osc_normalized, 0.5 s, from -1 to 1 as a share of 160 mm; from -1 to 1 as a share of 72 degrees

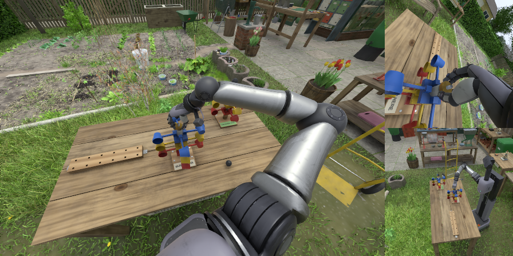R 421 -180 259, -1 -1 -100, 75 66 -2, 22, tips 13 24 104, 20 57 105, 5 60 105, -8 34 48. Base. Head -33 50. Camera 115 -43 645, 54 -35 -77, -54 -84 0

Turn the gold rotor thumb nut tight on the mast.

[0.009, -0.004, -0.001, 0.002, 0.002, -0.820, 0.83, 0.000, 0.000, 0.000, 0.002, -0.007, -0.001, 0.000, 0.000, 0.000, 0.000, 0.000, 0.000, 0.000, 0.000, 0.000, 0.000, 0.000]
